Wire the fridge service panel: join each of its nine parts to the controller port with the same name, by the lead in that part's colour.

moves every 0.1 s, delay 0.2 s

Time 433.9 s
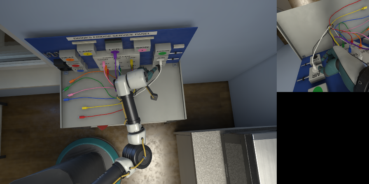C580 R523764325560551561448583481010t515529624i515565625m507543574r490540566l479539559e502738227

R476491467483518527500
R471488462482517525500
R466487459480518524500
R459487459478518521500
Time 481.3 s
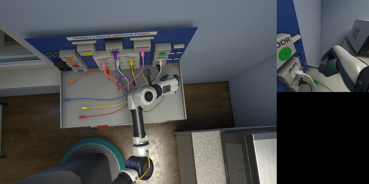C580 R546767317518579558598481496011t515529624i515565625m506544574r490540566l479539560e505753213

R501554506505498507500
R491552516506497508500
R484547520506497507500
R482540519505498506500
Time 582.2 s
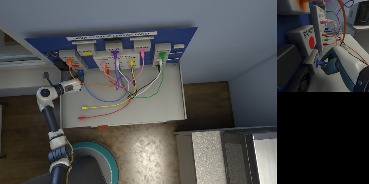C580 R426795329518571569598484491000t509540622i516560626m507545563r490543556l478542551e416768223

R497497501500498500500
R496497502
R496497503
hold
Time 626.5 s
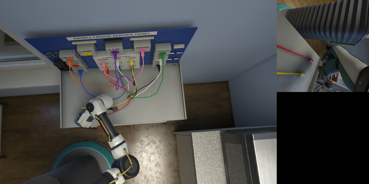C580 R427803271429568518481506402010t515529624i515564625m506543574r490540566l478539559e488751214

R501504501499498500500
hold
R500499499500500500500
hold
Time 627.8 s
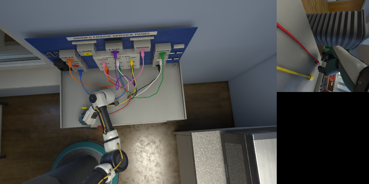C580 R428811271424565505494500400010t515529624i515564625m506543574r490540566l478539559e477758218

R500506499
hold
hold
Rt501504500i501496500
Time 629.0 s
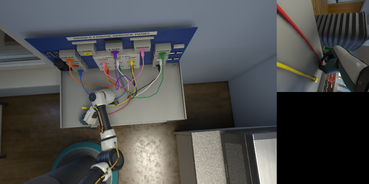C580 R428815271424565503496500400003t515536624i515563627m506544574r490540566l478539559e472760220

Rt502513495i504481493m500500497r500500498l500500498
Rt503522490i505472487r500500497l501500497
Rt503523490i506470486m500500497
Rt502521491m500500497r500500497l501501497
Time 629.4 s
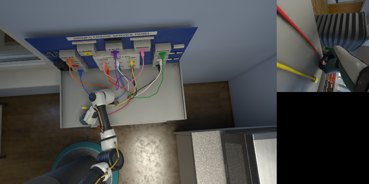C580 R428815271424565503496500400000t515539624i515562627m506544573r490540565l478539558e472760220

Rm500500497r500500497
Rm500500497l500501498
Rm500500497r500500497l500500498
hold
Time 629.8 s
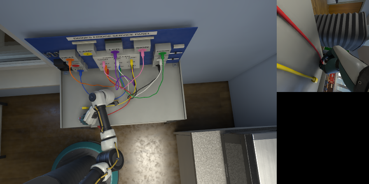C580 R428815271424565503496500400000t515539623i515561626m507544569r491540561l479540555e472760220

Rm500500497r499501497l500501498
R499503501
R499502501m500500497l500501498
R499500501r500501498
R499497501
R499494501m500501498r500501499l500501499
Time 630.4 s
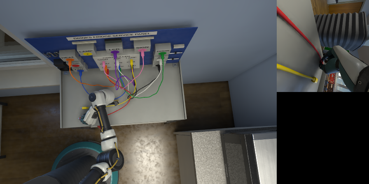C580 R428815271424565503496500400000t515539623i515561626m507544565r490541557l478541552e472760220

R499490500t502519492i505474489r500502499
R499489499t501512496i503482494
R499492499t501509497i502485495
hold
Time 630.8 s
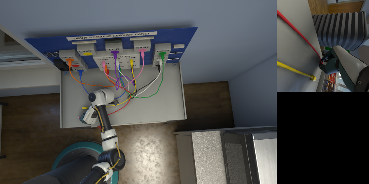C580 R428812272425566504495500400000t515538624i515560626m507545562r490543556l478542551e474760219

R499498499
hold
hold
R499492500501502499500
R499484500503504498500
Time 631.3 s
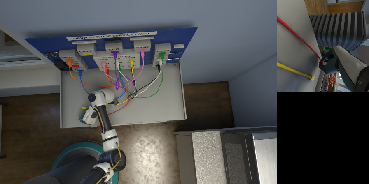C580 R428811271425566504495500400001t515537624i515560626m507545562r490543555l478542551e475759219

R499476502505506495500
R497471503506509494500t502512496i503484495
R495469506508512492500t502511496i502486495
R494468508510514491500t502514495i503483494
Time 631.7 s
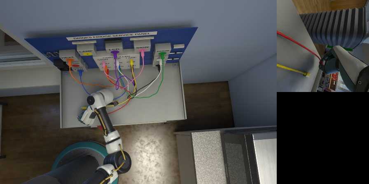C580 R428805273428569512489505401001t515537624i515560626m507545562r490543555l478542551e481756217

R493470509511515490500t502516494i503481493
R493474510511515490500t503519493i504479492
R493477511511515490500t503522491i504477490
R493480512511515491500t503524490i504475488
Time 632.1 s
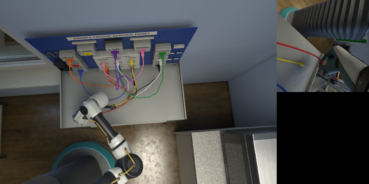C580 R427794277442574534472521406000t515537624i516559626m507545562r490543555l478542551e493744215

R493481513511515490500t503522492i501476490
R493483514511515490500t505518493i499479491
R492484515511515490500t506511496i499487495
R493486515511515490500t506511497
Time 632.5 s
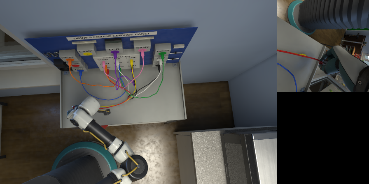C580 R425786282462574555458539418000t513538624i518559626m507545562r490543555l478542551e498737214

R493487516511516490500t504513496
R494487517512516490500t502516494i503484494
R494489518512516489500t501519493i503482493
R495490518511516489500t502522492i504479492
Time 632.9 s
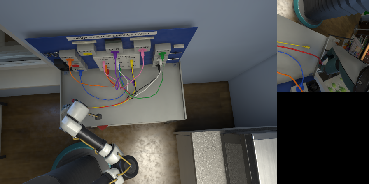C580 R424781289485568571449556435001t517536624i516559626m507545562r490543555l478542551e488751212

R494491518510516489500t502523491i504477490
R495492518511516489500t502525489i504474488
R496493519511515488500t503524490i501472487
R497494520511516488500i502473487
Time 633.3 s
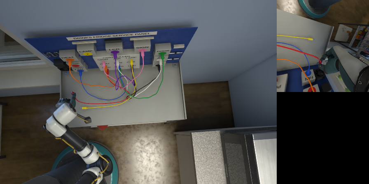C580 R423776297510557581446572456000t516538624i519559626m507545562r490543555l478542551e459771211

R497494522511516488500t505524490
R497495523510515489500
R498496526511515489500
R500497529511514489500
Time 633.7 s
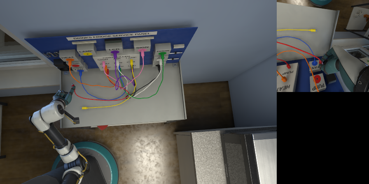C580 R423774306536541584450584480000t515537624i517559626m507545562r490543555l478542551e432775211

R501498531509512490500
R502498530506508493500
R503498525504505496500
R503499518
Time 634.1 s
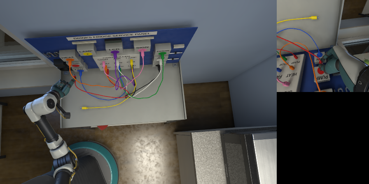C580 R424772316554527580458591498000t516537624i517559626m507545562r490543555l478542551e420773214

R502499509t504521491i503477490
R500498503t504514495i502484494
R499498500t503511496i500487495
Ri499486495
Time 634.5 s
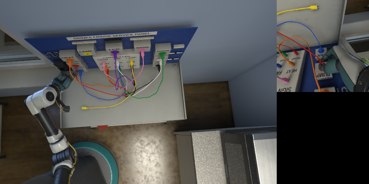C580 R426772324558522578462592503000t516537624i519559626m507545562r490543555l478542551e419770220

Ri501487495
Ri502487496
hold
hold
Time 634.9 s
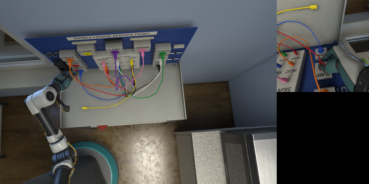C580 R426772324558522578462592503001t518536624i516559626m507545562r490543555l478542551e419770220

hold
hold
hold
R500498498t500512496
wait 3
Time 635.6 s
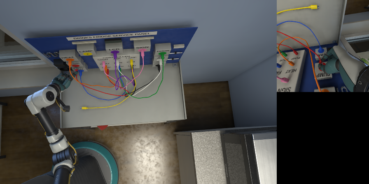C580 R426772324558522578462592503001t518537624i515559626m507545562r490543555l478542551e420770220

R498497501497500499500
R497497504496499499500t499511496
R497497505497499500500
R499498503
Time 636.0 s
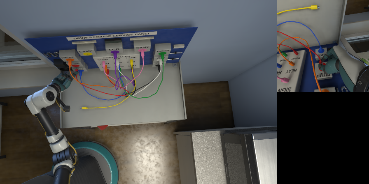C580 R426772324558523578462592501001t517537624i515560626m507545562r490543555l478542551e419770221

R499498502
R499498502
R499498503
R499498503
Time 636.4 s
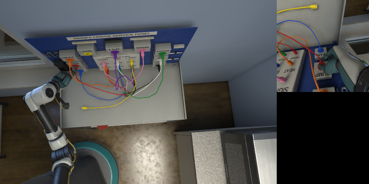C580 R425772326557525578462592498001t516537624i515560626m507545562r490543555l478542551e419768223

R499498503t500512496i503485494
R499497503500500500500t499515495i503482493
R500497503t499517494i503480492
Rt500520493i504478491
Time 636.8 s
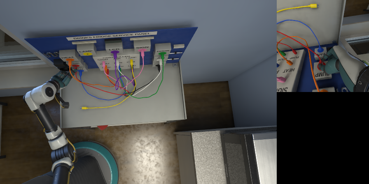C580 R425772327558525578462592498000t517537624i516559626m507545562r490543555l478542551e419768224

Rt500522491i505475489
Rt500524490i504473488
Ri498473487
Rt504523490
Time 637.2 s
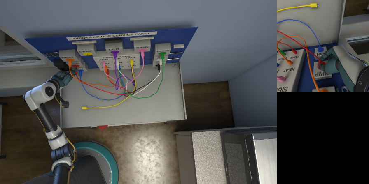C580 R425771328558525578462592498000t517538624i522559626m507545562r490543555l478542551e419767225

Ri505473488
hold
hold
hold
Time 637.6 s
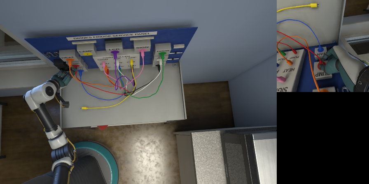C580 R425772328558525578462592498000t515538624i517559626m507545562r490543555l478542551e419768225

R499498502t504525489i505472487
R499497503
R499497505
R499496507
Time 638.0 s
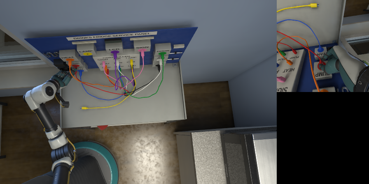C580 R425772328558525578462592498000t515538624i516559626m507545562r490543555l478542551e419767225

hold
hold
hold
R500496506
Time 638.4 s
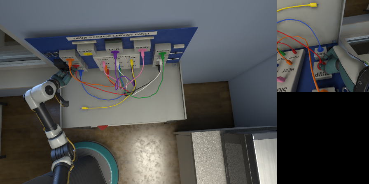C580 R425772328558526577462592498000t517538624i516559626m507545562r490543555l478542551e419767226

hold
R499495508
R499495509t500524489
R499495510
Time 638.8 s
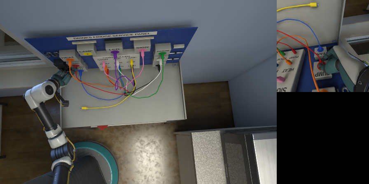C580 R425772329558526577462592497000t518538624i516559626m507545562r490543555l478542551e419767226

R500495511
Rt497523490i506471487
R502496509t498523490
hold
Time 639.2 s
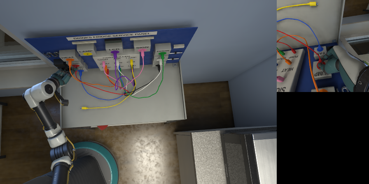C580 R425772329558526577462592497000t520539623i516560626m507545562r490543555l478542551e418766227

R502496508
R501496507
R501496506
hold
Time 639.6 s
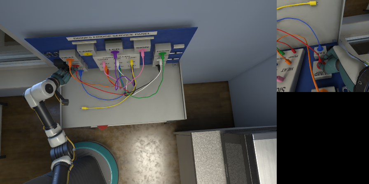C580 R425772330558526577462592497000t522539623i515560626m507545562r490543555l478542551e419766227

hold
R501495507t498530485i507463481
R501494508t499532483i508462479
R501493509
R501494510i508461478
R500494510
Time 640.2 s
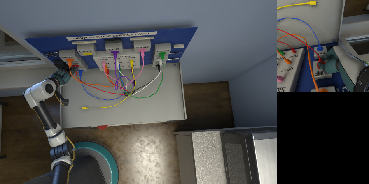C580 R425772330558526577462592497000t522540623i516560626m507545562r490543555l478542551e419766227

R499494509
R499494508
R499494508
R500494507
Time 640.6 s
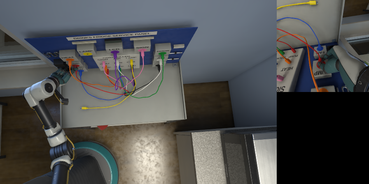C580 R425771330558527577462592497000t524542622i515561626m507545562r490543555l478542551e418765228

R501495506
hold
hold
R501495507
R501494508t496528485i508461479
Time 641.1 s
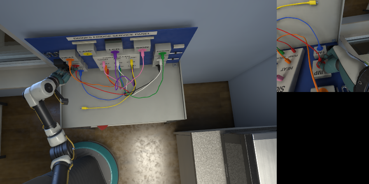C580 R425771330558527577462592497000t524542622i515561626m507545562r490543555l478542551e418765228

R500494510
R500494511t496527486i508462480
R501494511
R503495510
R504496510i508463481
